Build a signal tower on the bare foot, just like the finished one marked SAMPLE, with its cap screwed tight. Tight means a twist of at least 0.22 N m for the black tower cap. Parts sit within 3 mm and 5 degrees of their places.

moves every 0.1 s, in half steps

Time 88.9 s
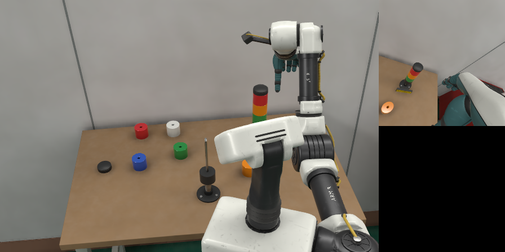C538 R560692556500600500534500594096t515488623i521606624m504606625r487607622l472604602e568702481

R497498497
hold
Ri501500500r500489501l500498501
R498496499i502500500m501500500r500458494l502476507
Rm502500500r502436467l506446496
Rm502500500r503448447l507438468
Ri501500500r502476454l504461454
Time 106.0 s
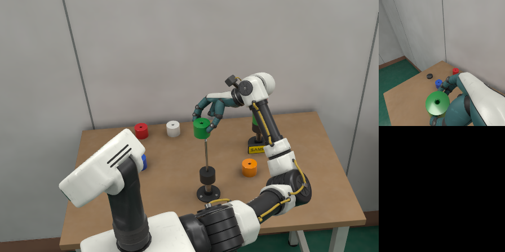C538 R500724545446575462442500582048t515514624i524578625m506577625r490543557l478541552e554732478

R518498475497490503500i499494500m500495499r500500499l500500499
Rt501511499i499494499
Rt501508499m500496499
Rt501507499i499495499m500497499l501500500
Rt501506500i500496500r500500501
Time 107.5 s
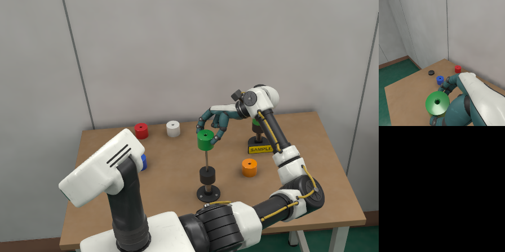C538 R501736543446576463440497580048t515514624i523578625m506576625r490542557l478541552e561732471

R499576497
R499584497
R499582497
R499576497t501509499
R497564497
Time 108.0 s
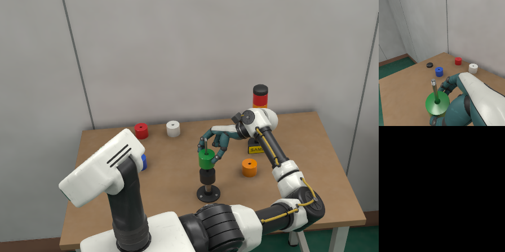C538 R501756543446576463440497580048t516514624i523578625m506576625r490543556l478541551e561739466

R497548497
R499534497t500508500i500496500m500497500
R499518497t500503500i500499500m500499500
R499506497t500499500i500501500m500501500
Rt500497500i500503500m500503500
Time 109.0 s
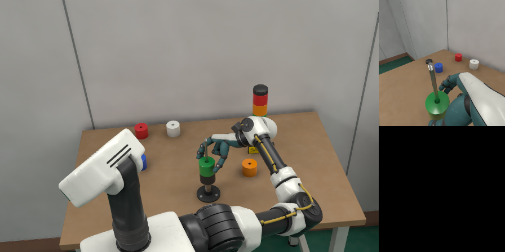C538 R501763543446576463440497580063t515507625i524586626m506586625r490541561l479539556e560742465

R517498511501504498500r500500504l500500502
R532500523501508498500r500500502l500500502
R546506532499512497500r500500502
R559510541498516499500r500500502l500500502
R572516546499520497500r500500502
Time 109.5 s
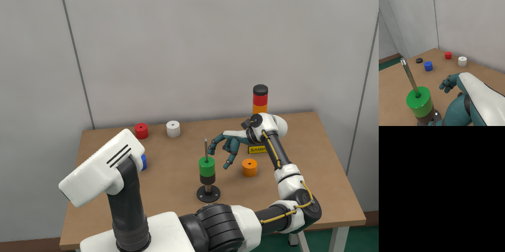C538 R512765551444576467448498585070t515504625i524589626m506589625r490541565l478539559e559741467

R581520547501524496500r500499501
R585528547502528494500r500499501
R582534543502528494500
R573538540500528494500
R561538536501526492500
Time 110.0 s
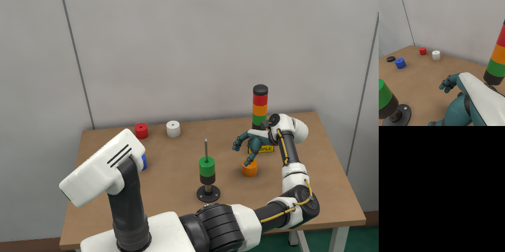C538 R532774563441578481469500595070t515504625i524589626m506589625r490540566l478539559e558739469

R550534532501524492500
R535528521503518493500
R521522512502514494500
R511514504501508496500
hold
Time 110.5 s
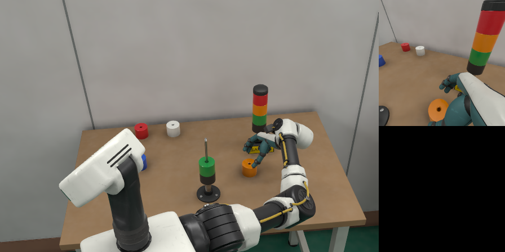C538 R540781567442581489481500598070t515504625i524589626m506589625r490540566l478539559e556741471

hold
hold
R497518497t500511500i500489500m500488500
R497540497500502500500
R495548496t500510500i500490500
R498536495t500503500
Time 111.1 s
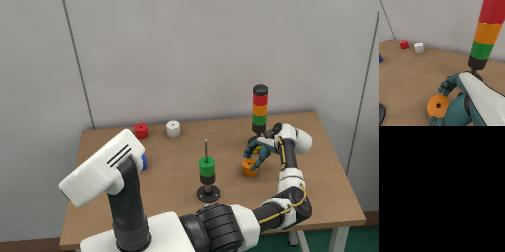C538 R540788568442581489481500598050t515514625i524579626m506578625r490540566l478539559e554743471

R497520497t500500499
R500508496t500507499i499496499m500496499r500500498l501500499
Rt500508499i499495499r500500497l501500497
Rt500512499i499494499m500494499
Rt500512499i500493500m500493499r500500497
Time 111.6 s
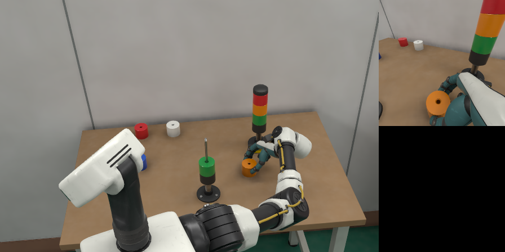C538 R540791568442581489481500598047t516515624i523577625m506577625r490540563l479539556e552744472

Rt500513499r500500497l500500498
Rt500515498i500491499m500492498l500500498
R497488497500498500500t500511499i499493499m500494499r500500497l500501498
R493474495500496500500t499508499i499495499m500495499r500500497l501501498
R488452493502494501500t500506499i499497499m500497499l500501498
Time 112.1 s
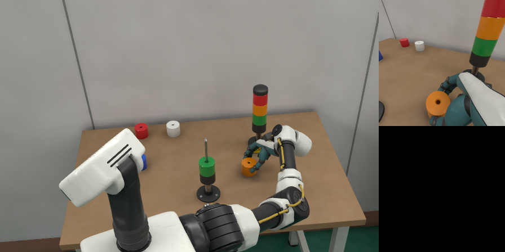C538 R539788567443581488480500598047t515514624i524577625m506576625r490540559l479540553e553743472

R481434489502492501500t500505500m500498500r500501499
R472418483499488502500t501504500i500498500r499502500l500500501
R465402480499486502500t501507500i500497500m500497500
R461392479499484502500t501509499i500496500m500496499
R462390477499484502500r500501499l500500499
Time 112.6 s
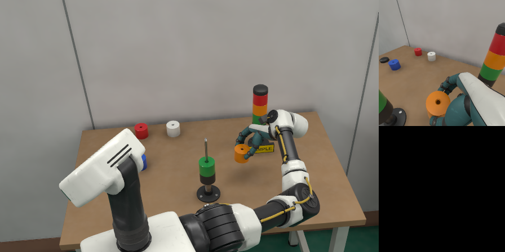C538 R532767564443580482469500595048t515514625i524577625m506576625r490542559l479541554e558738470

R462392475499484502500t501507499
R461394473500484500500t500506499m500497499r500500499
R460394470500484500500t500505500i500497500
R459394468500482500500m500498500r500499501l501500501
R456396464499482502500
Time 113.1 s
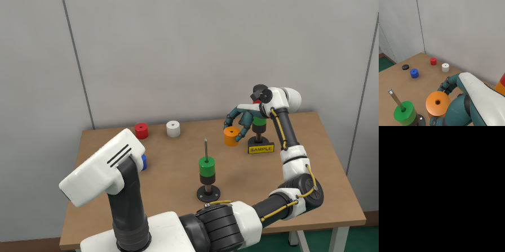C538 R522741557447581474456500590048t515513625i524577626m506576625r490542558l479541553e561731472

R450398462500482500500
R443410458500484500500t501505499r500500501l500500501
R438426454500484500500i499498499
R435448450500486500500t501504499r500500501l500500501
R438472454500488500500t501504500r500500501
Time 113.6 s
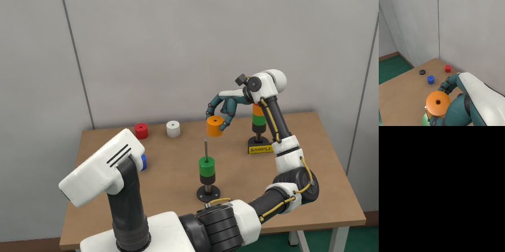C538 R508724547451581467445500583048t515513624i524577625m506576626r490541560l478540554e558728476

R448492461500490500500t501507500i500497500m500497499
R463498473500492500500t501510500i500496500m500496499r500500499l500500499
R477498483t501511499i500495500r500501498l500501498
Rt500510499m500495499r500501497
Rt500508499m500496499l500501498
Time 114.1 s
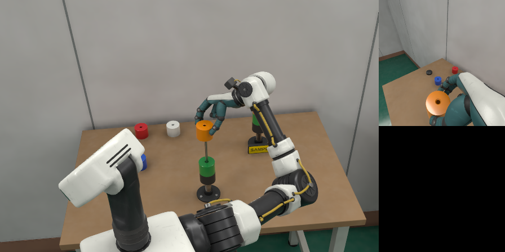C538 R501724542453581465441500581047t516514625i524577626m506576625r490542558l478541553e558730476

Rt500506499i499496499m500497499
Rt500505499i499497499r500500501l501499501
Rt500504500i500498500m500498500r500499502l501499502
R498500499505500498500t500505500r500499503
R499504502508500495500t500509499i500496500m500497499r500499501
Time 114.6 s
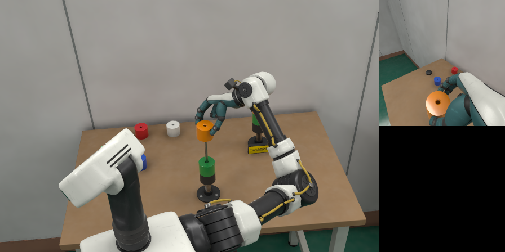C538 R501724543453582467441499581048t515513624i524577626m506576626r490541560l479541554e558730475

R499510502r500500499l500500499
R498514499503500497500t501508500m500496499
R497518497t501506500
R499520497t501505500i499497500m500497500
R499532497r500500501l501500501
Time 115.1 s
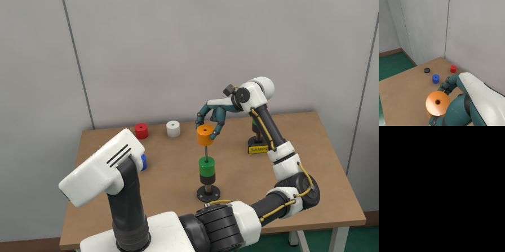C538 R501730543455584468441499581048t516513625i524577626m506576626r490542559l478540553e559731474

R499542497t500505499
R499558497t500504499m500498499r500500502l501500502
R499566497i500498499r500500502
R499568497t500503500l500499502
R499558497t500506500i500498499
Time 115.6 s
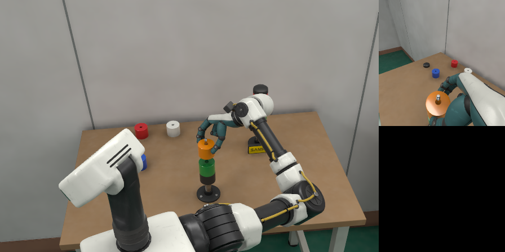C538 R501745543455583468441499581048t515513624i524577625m506576625r490541561l479540555e561735469

R499544497t500509500i500496500m500496500
R499530497r500500499l500501499
R497516497t500502500i500499500m500499500l500500499
R497508497t500498500i500501500m500501500r500500499
Rt500496499i500503499m500503499r500500501
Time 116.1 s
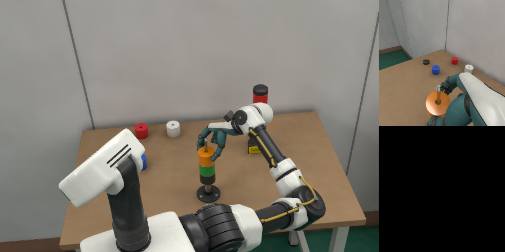C538 R501752543455584468441499581050t515512625i524578625m506577626r490541560l478540555e561738467

Rt500494500i500505500m500505500r500500501l500500501
Rt500494500i500507500m500509500r500500502l500500502
Rt500497500m500507500r500499503l501499502
Rl501499503
R506490502500502500500t500497500i500505500m500505500r500499503l500500502
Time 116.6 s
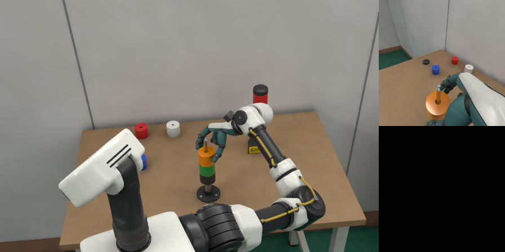C538 R501752543455584468441499581063t515507624i524585625m506586625r490540564l479539558e561738467

R517480511500506500500l500500502
R531466525500510500500
R541456539497514501500r500500501
R551444551497518501500
R556434561499522502500
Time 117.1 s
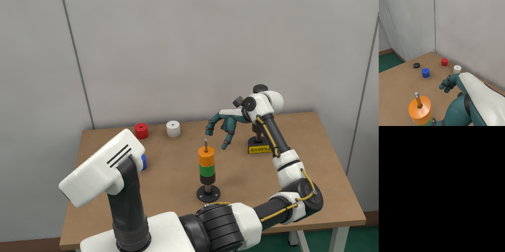C538 R511742552451583473451499587070t515504624i524589625m506589626r490540566l479539559e560734470

R562428568500524500500
R563428571499526502500
R563428571499526502500
R560430567500526500500
R554436561500522500500
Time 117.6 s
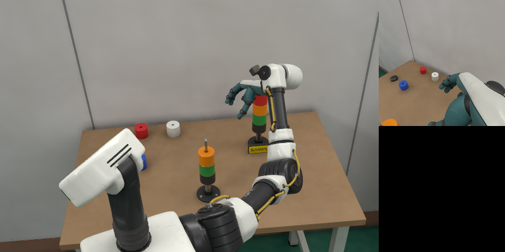C538 R527726570445582483470500596070t515504624i524589625m506589626r490540566l479539559e549726484

R545444551500520500500
R535456539500516500500
R523468525501512498500
R514480514
hold
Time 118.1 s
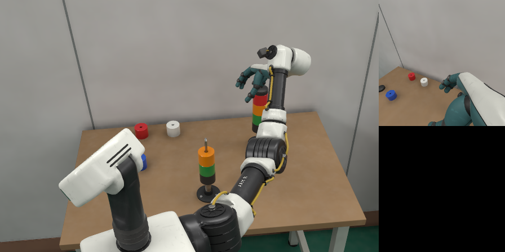C538 R534718579443581488480500598070t515504624i524589625m506589626r490540566l479539559e540713493

R501494498500502500500
hold
hold
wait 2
R498496493
hold
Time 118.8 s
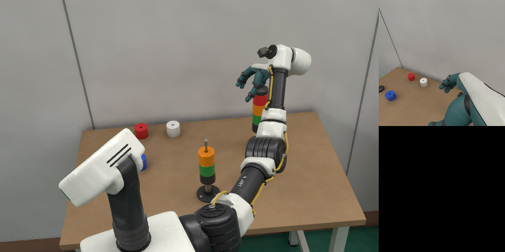C538 R534718579443581489481500598070t515504624i524589625m506589626r490540566l479539559e540713493

hold
hold
B501500501
B505504509
B514511523
B525520540
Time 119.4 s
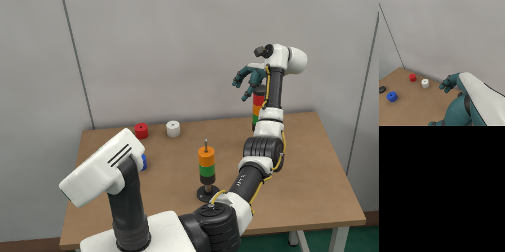C538 R528717581443581488478500598070t515504624i524589625m506589626r490540566l479539559e535713497

B534526553
B539531563
B541533567
B540533566
B538531561
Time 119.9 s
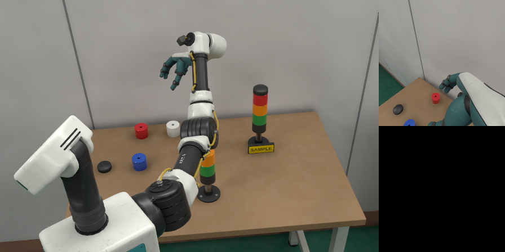C538 R463718603447581475458500591070t515504624i524589625m506589626r490540566l479539559e490713521

B530525550
B522518537
B511508519
hold
hold
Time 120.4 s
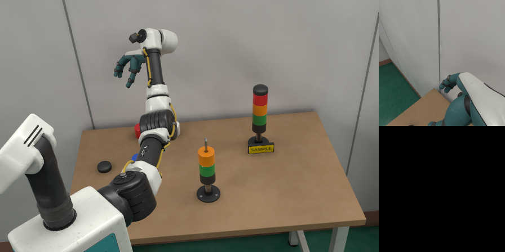C538 R430717607451581470448500585070t515504624i524589625m506589626r490540566l479539559e467713529

hold
hold
hold
hold
hold
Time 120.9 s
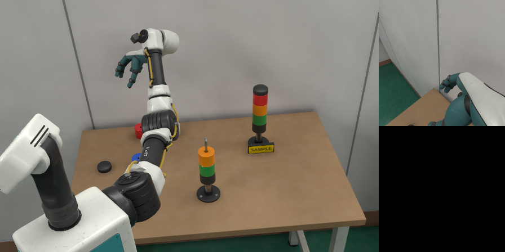C538 R430718607450581470448500585070t515504624i524589625m506589626r490540566l479539559e466713529

hold
hold
hold
R500510500500506500500
R502526507500512500500
